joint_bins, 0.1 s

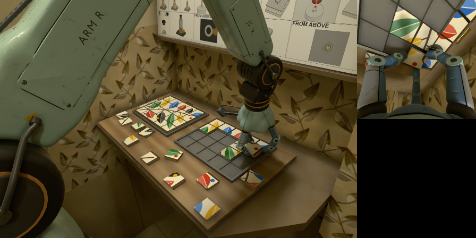R joints 17 35 105 16 25 -11, 493 -138 854, 16 3 -99, 93 -34 14, 46, tips 0 -30 145, 28 16 146, -27 15 146. Torso joints 276. Base. Camera -68 -288 1294, 70 50 -51, 54 -84 -9

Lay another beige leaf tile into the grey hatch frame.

128 128 128 128 128 128 56 128 128 128 128 128 128 128 128 128 128 128 128 128
